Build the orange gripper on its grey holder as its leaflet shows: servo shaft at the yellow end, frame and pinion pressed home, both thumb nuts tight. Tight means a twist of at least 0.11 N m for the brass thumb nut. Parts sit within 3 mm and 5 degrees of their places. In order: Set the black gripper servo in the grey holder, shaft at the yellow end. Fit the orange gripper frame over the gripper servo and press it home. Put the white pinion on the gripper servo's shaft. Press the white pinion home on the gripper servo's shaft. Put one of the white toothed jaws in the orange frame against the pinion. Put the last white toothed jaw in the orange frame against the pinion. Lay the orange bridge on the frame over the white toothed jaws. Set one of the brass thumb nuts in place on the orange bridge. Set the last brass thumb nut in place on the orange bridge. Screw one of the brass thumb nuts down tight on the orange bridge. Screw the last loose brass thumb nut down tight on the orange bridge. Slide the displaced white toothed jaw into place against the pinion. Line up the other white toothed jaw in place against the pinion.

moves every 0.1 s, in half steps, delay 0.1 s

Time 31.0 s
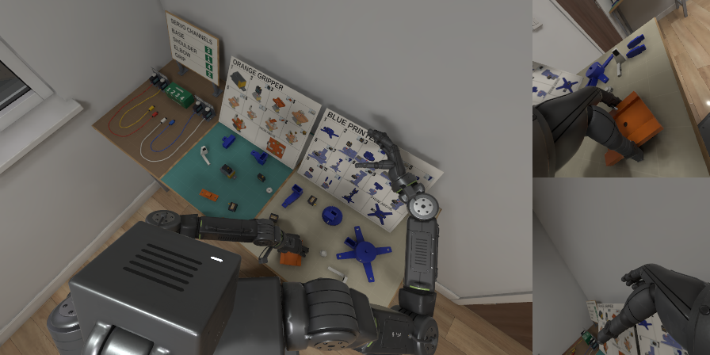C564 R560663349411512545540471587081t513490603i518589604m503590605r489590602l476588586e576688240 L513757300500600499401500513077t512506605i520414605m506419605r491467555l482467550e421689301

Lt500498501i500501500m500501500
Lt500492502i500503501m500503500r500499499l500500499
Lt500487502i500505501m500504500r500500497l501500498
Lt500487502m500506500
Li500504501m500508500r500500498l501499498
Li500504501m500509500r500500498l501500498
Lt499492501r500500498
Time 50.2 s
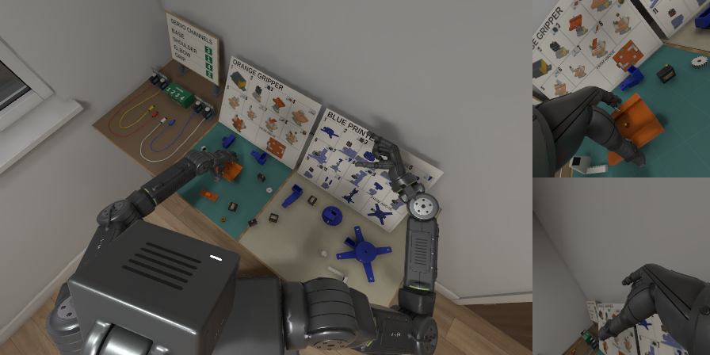C564 R560663350411512545540471587051t513495605i513581606m505537563r491534556l482533550e576688240 L453745381502600500439502421081t513511603i520411604m505411606r491466555l482467549e395680305

R488508499500500492500t500511500 L485406496505494497500
R477520502500498485500t500512500i500494499 L473398494510488495500
R461536505500498473500t500506500i500491500 L451394490520480489500
R444550507500496465500t500504500i500496500 L431392486527472485500
R433562509501494454500t500503500i500496500 L415392484531466478500
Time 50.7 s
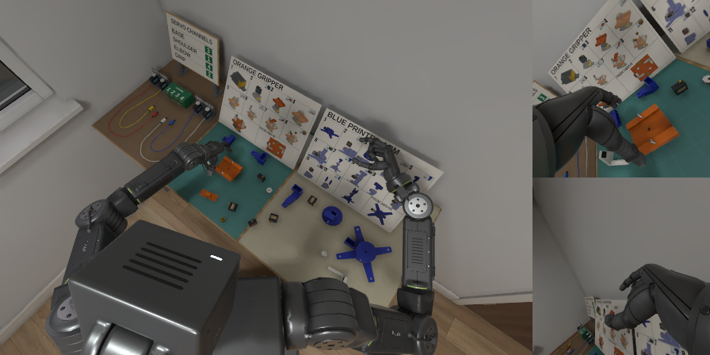C564 R557668350412520544536467587030t513510605i513568606m505537563r491534556l482533550e576688240 L448727380505600508445509417081t513511603i520411604m505411606r491466555l482467549e385675304

R426568512500492450500t500503500 L408392481534462475500
R423572513499490448500t500504500i500493499m500500499r500500499 L403392482536460471500
R421574512497490447500t501517497i502481496m500500497r500500498l501500498e534464520 L401392482536460469500e420500418
R421576512497488447500t500501500i500501500m499500500r501500500l501500500e539456530 L401394483535460465500e429500417
R419576512497486447500m500500501r500500501e538456540 L401394482536462463500e437500417
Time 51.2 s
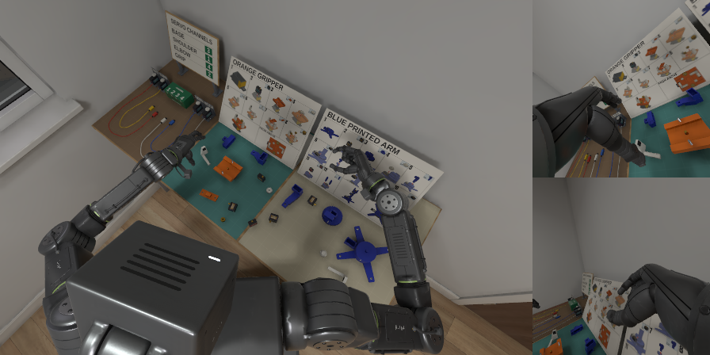C564 R542683353422549539518458589013t513520604i514555604m505537561r491534555l482533549e579686242 L430705378516593534472537411081t513511603i520411604m505411606r491466555l482467550e366676289

R421576512497484447500r500500501e529466550 L401394482534462462500
R421574512496484449500e510488557 L401394483533464460500
R423574515494482448500 L401394483533466458500
R421576514492482448500t500499500 L401396483532468455500
R416580515490480447500 L403398484530470455500
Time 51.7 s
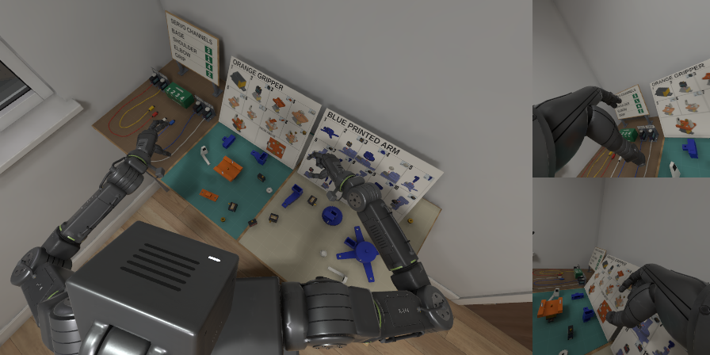C564 R525701356442577528490459591024t513514605i513565605m506537563r492534556l482533550e582682254 L410681375529574561511561421081t513511603i520411604m505411606r491466555l482467550e354675271

R412584516489478447500 L406402485527472456500
R407588519487474444500 L422418488523478463500
R402594521486472442500 L440438491519484470500
R398598520484470441500 L462464493512490481500
R398600520481470442500 L480482496
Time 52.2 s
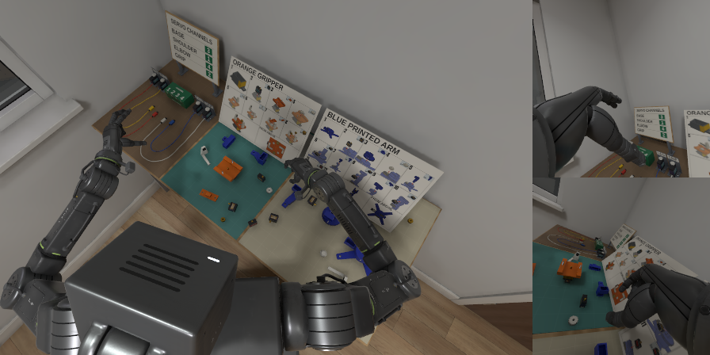C564 R510718359468594515464474590025t513514605i513565605m506537563r492534556l482533550e573690266 L396666373535557575535566434081t513511603i520411604m505411606r491466555l482467550e352676263

R405602518480472448500
R419604514482476455500
R443598508488482469500
R468588503493490481500
R488568499
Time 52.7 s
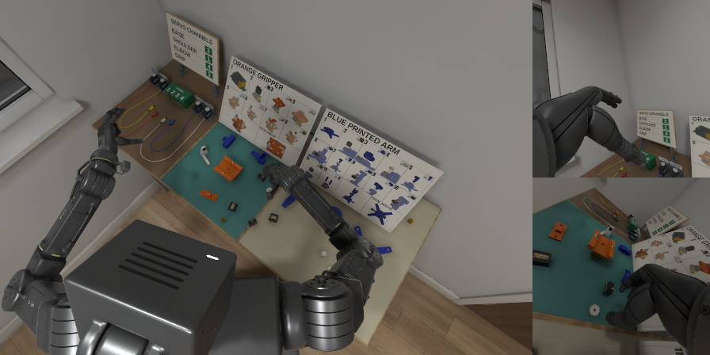C564 R494739361498600501445498583025t513514605i513565605m506537563r492534556l482533550e556696283 L394665374535554576539566435081t513511603i520411604m505411606r491466555l482467550e352677261

R497550497
R501528498
R501514498
L501498498
hold
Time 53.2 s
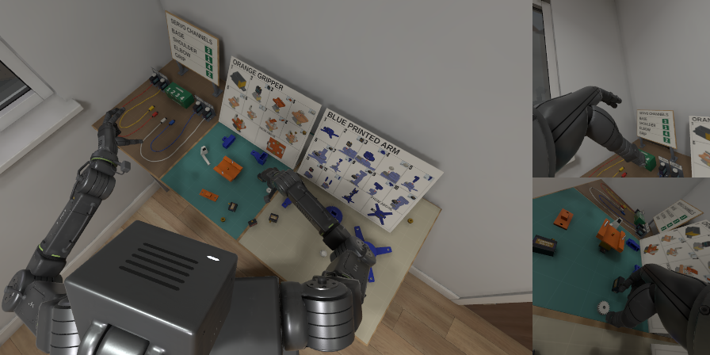C564 R493747361500600500444500583025t513514605i513565605m506537563r492534556l482533550e552698283 L394665373535554576538566435081t513511603i520411604m505411606r491466555l482467550e352677261

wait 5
R503498497 L503498497
hold
hold
L503498497
R501498498
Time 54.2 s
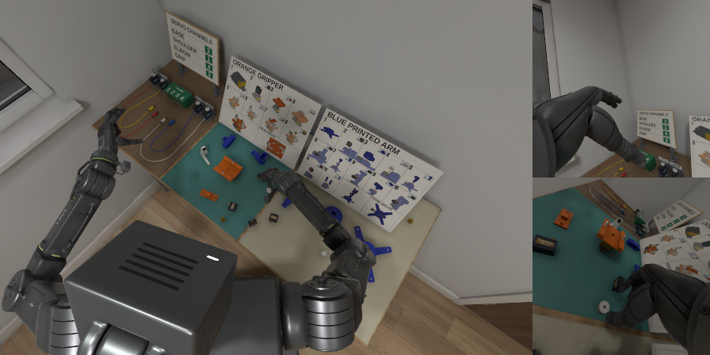C564 R494747361500600500444500583025t513514605i513565605m506537563r492534556l482533550e552698283 L395665373535554576538566435081t513511603i520411604m505411606r491466555l482467550e352677261

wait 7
R501516498
R501532498
R501548498
R501550498
R503546497
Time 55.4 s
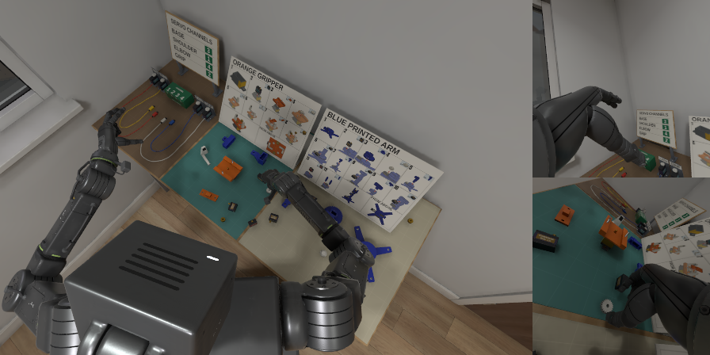C564 R493751361500600500444500583025t513514605i513565605m506537563r492534556l482533550e551699283 L395664373535554576538566435081t513511603i520411604m505411606r491466555l482467550e352677262

R503536497
R501524496
R501512498
hold
hold
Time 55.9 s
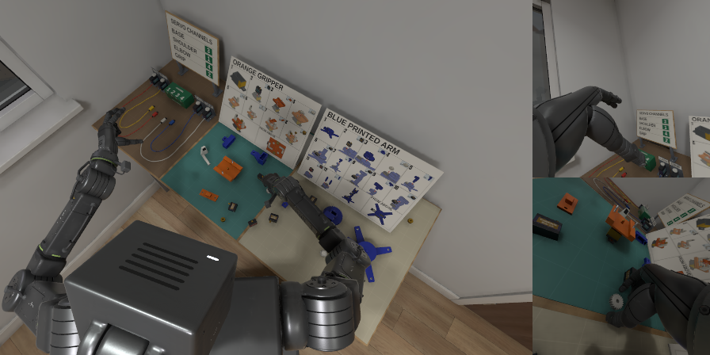C564 R493758361500600500444500583025t513514605i513565605m506537563r492534556l482533550e549700282 L395664373535554576538566435081t513511603i520411604m505411606r491466555l482467550e352677262

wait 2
Rt500505500i500495500
hold
Rt500505500
Rt500505500i500494500
hold
